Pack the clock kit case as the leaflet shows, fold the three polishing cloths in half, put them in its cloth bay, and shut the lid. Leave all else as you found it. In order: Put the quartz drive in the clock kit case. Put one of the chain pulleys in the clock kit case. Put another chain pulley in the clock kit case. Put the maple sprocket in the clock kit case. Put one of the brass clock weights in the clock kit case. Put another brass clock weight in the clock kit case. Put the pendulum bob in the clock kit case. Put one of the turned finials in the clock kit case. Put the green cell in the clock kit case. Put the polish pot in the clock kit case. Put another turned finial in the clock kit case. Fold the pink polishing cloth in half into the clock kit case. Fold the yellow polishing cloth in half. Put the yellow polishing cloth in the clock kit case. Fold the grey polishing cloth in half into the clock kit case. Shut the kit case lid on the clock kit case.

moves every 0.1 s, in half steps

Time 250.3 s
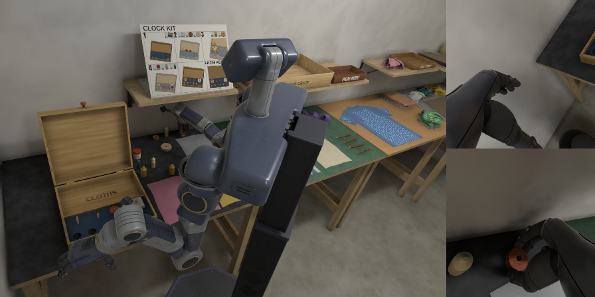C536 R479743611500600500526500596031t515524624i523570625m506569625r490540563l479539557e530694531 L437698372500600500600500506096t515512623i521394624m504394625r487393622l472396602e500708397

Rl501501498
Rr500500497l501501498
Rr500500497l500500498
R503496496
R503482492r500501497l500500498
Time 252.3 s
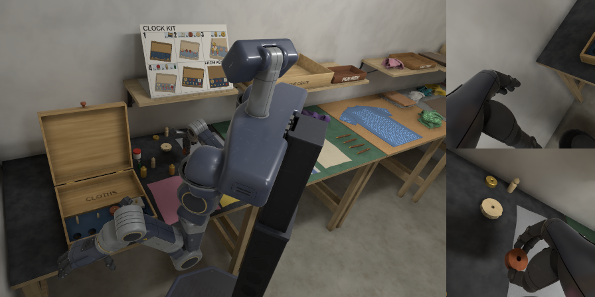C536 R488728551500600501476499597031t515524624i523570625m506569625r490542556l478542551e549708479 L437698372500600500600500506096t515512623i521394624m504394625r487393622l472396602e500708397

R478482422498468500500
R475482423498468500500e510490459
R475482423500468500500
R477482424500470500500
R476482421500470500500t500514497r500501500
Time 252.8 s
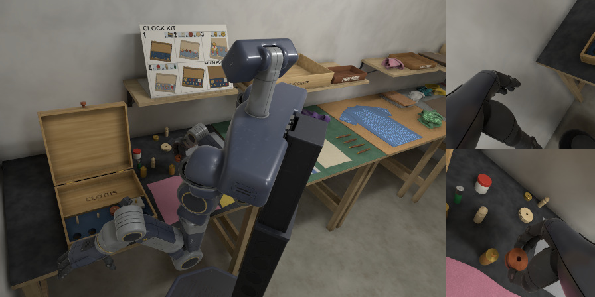C536 R481724530500600501448500586031t515524624i523570625m506569625r490542556l478542551e553705468 L437699372500600500600500506096t515512623i521394624m504394625r487393622l472396602e500708397

R476482421498468500500
R475482423498468500500
R475482423500468500500
R471484425500468500500
R467486428498470502500
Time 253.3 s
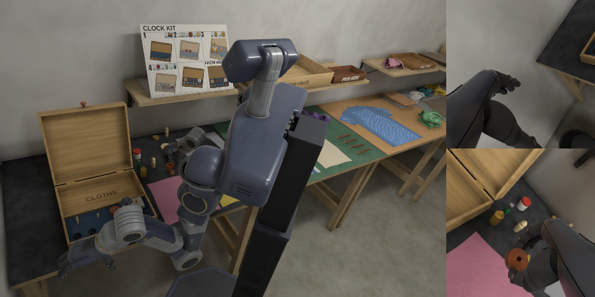C536 R473719509500600501425500566031t514524624i523570625m506569625r490543556l478542551e558704468 L437699372500600500600500506096t515512623i521394624m504394625r487393622l472396602e500708397

R460492429498474502500e488512537
R452494428498476500500e474516561
R446496431500480500500e456520602
R441498436500482500500
R441502438498482500500
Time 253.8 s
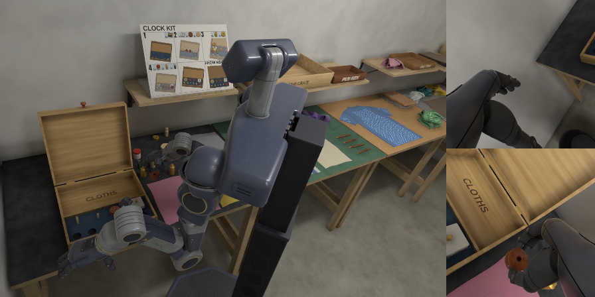C536 R459718490500600501413500550031t514524624i523570625m506569625r490543556l478542551e548709492 L437699372500600501600500506096t515512623i521394624m504394625r487393622l472396602e500708397

R440504440498482500500
R439502436498482502500
R437498434498482502500
R437498436498482502500
R435500435498480502500
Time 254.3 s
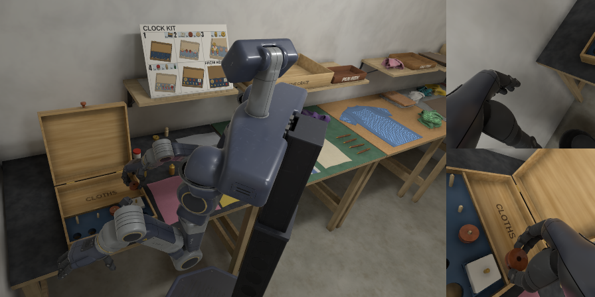C536 R442719473500600501406500534031t514524624i523570625m506569625r490543556l478542551e522702511 L437699372500600500600500506096t515512623i521394624m504394625r487393622l472396602e500708397

R437502438498480502500
R437500438500482502500e424464494
R437500438500482502500
R437502436498482502500
R437504436498480502500
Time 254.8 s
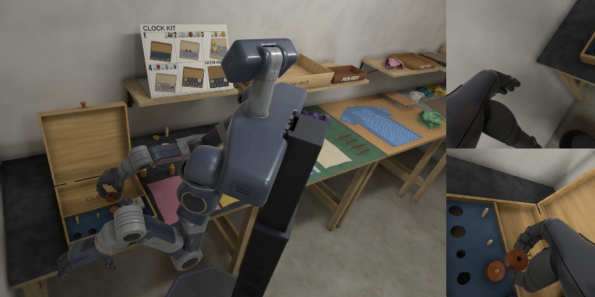C536 R424720455500600501402500518031t514524624i523570625m506569625r490543556l478542551e502692508 L437699372500600500600500506096t515512623i521394624m504394625r487393622l472396602e500708397

R440510440498480502500
R460526459498488502500
R481542481
R495542493498498502500
R500532500
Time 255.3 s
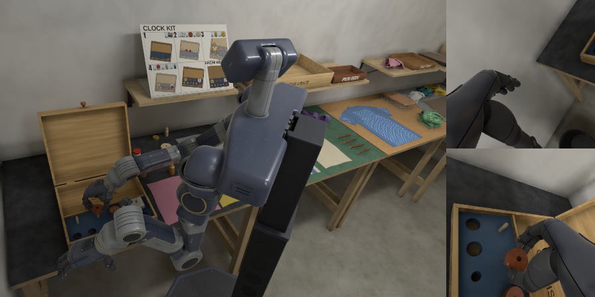C536 R416728447500600500400500510031t514524624i523570625m506569625r490543556l478542551e496689502 L437699371500600501600500506096t515512623i521394624m504394625r487393622l472396602e500708397

R502518500
hold
Rt502514497
hold
hold
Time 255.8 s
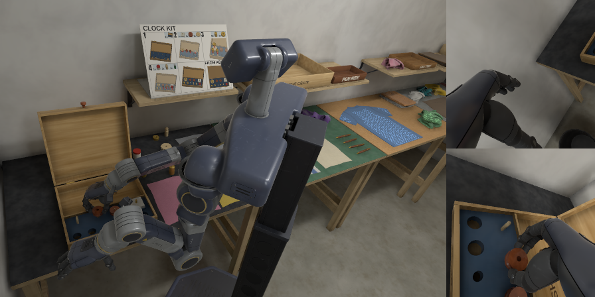C536 R416730447500600500400500510031t515524624i523570625m506569625r490543556l478542551e497690502 L437699371500600501600500506096t515512623i521394624m504394625r487393622l472396602e500708397

hold
R504498503
hold
hold
R502500502
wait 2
R502500500
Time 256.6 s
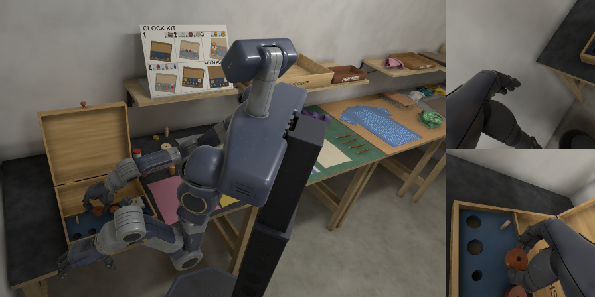C536 R416730448500600500400500510031t515524624i523570625m506569625r490543556l478542551e497690502 L437699372500600501600500506096t515512623i521394624m504394625r487393622l472396602e500708397

R500502500
R500506500
R500508500e495496503
R502508500
R502508500
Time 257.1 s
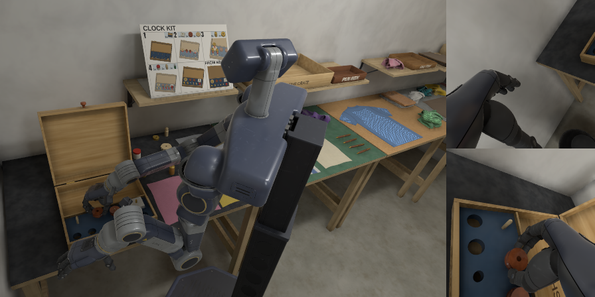C536 R416732448500600500400500510031t515524624i523570625m506569625r490543556l478542551e496689503 L437699372500600501600500506096t515512623i521394624m504394625r487393622l472396602e500708397

R502510500
R502510500
R502510500
R502510500
R502510500
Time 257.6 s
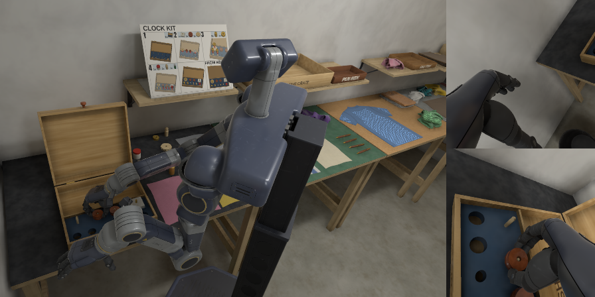C536 R416735448500600500400500510031t515524624i523570625m506569625r490543556l478542551e497690502 L437699372500600501600500506096t515512623i521394624m504394625r487393622l472396602e500708397

R504508501
R504504501
R502502502
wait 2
Rt501511498i499494499m500496499
Rt500504500i500498500m500499500
Rt500499500i500501500m500501500
Rt500498500i500502500m500502500
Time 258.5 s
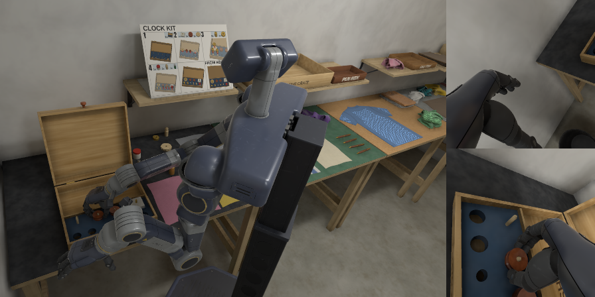C536 R416737448500600500400500510034t515522624i523571625m506570625r490543556l478542551e498691502 L437699371500600501600500506096t515512623i521394624m504394625r487393622l472396602e500708397

Rt500497500i500503500m500503500
Rt500497500i500504500m500504500
Ri500503500m500504500r500500501l500500501
Rt500498500i500501500r500499502
hold
Rr500500502l501498503
Ri500501500r500500502l500499503
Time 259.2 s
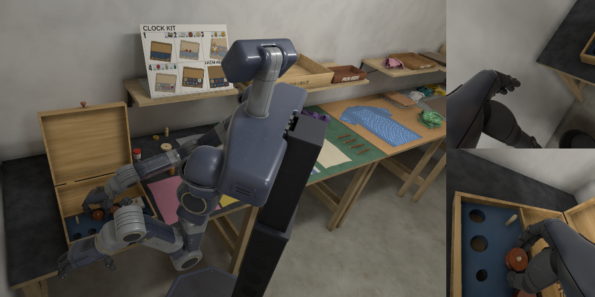C536 R416737448500600500400500510041t515519624i523574625m506575625r490542558l478541552e498691502 L437699372500600501600500506096t515512623i521394624m504394625r487393622l472396602e500708397

R502498500r500499506l501498505
Rl500500503
R502492500r500499504l500500503
R502486500r500499503l500500502
R502476500r500500502
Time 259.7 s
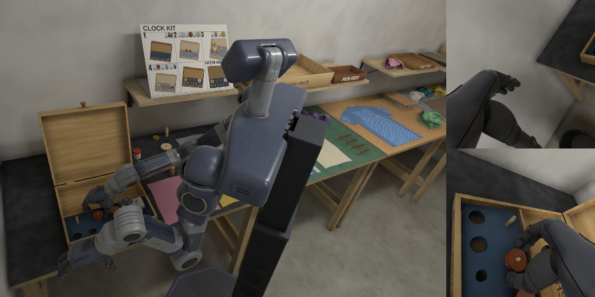C536 R416735448500600500400500510042t515518624i523575625m506575625r490541564l478540558e497690502 L437699372500600501600500506096t515512623i521394624m504394625r487393622l472396602e500708397

R502468500r500500502
R502462500l501500501
R502460502
R502464502
R502472500l500499501
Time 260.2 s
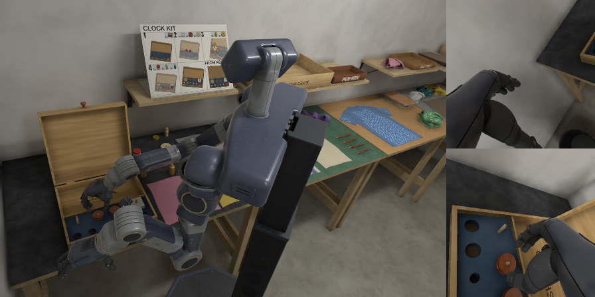C536 R415726448500600500400500510042t515518624i523575625m506575625r490541566l479540559e495689503 L437699372500600501600500506096t515512623i521394624m504394625r487393622l472396602e500708397

R504484501
hold
hold
hold
R515494510500504500500t500492500i500508500m500509500
